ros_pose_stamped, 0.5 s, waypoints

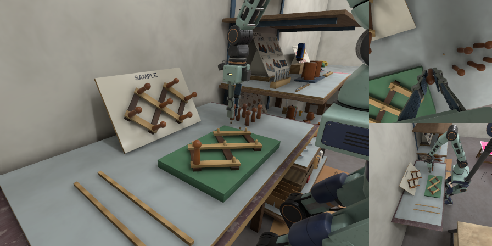R 426 -26 810, 1 0 -100, 1 -100 0, 19. Base. Camera 25 705 1073, 63 -69 -36, -74 -67 0
pose: {position: {x: 0.4257, y: -0.0256, z: 0.8102}, orientation: {x: 1.000, y: 0.005, z: 0.005, w: 0.002}}
gripper: {position: 0.0187}
base: {forward: 0.0000, left: 0.0000, turn_left: 0.000}

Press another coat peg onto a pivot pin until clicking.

pose: {position: {x: 0.3261, y: 0.1410, z: 0.8399}, orientation: {x: 1.000, y: 0.005, z: 0.002, w: 0.000}}
gripper: {position: 0.0000}
base: {forward: 0.0001, left: 0.0000, turn_left: 0.000}
